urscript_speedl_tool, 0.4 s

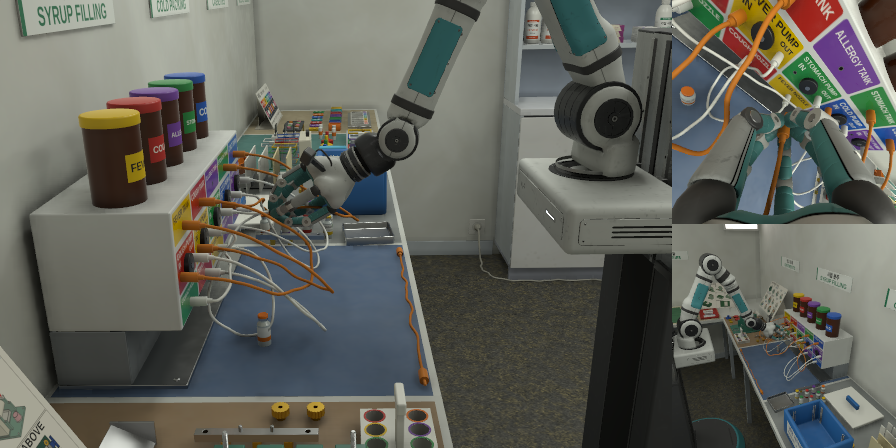R -110 376 1161, -85 53 7, 14 10 98, 9, tips 0 -11 145, 11 -4 145, 7 10 146, -7 11 145, -11 -4 146. Base. Camera 1375, -1 33 94, 100 2 0

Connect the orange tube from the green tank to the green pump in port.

speedl(in_tool([0.038, -0.037, 0.146, 0.21, 0.38, 0.73]), a=5)
rq_move(225)
set_thumb([0.000, 0.000, 0.000])
set_index([0.000, 0.000, 0.000])
set_middle([0.000, 0.000, 0.000])
set_ring([0.000, 0.000, 0.000])
set_little([0.000, 0.000, 0.000])
set_base([0.000, 0.000, 0.000])
